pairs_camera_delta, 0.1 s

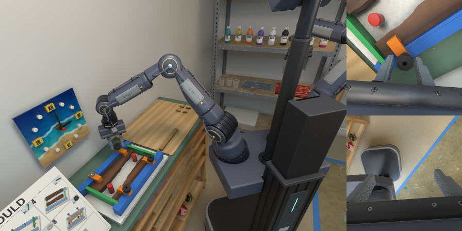R 660 -250 1097, 7 83 56, 98 -17 12, 110. L -267 141 963, 8 83 56, -92 28 -28, 39. Base. Camera 1591, -7 -83 -56

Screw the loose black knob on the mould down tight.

R: position x=+0 y=+0 z=+0 | L: position x=+0 y=+1 z=+0 rotation rx=+0.0 ry=+0.1 rz=-0.1 grip=-39 | base forward=+0 left=+0 turn_left=+0.0
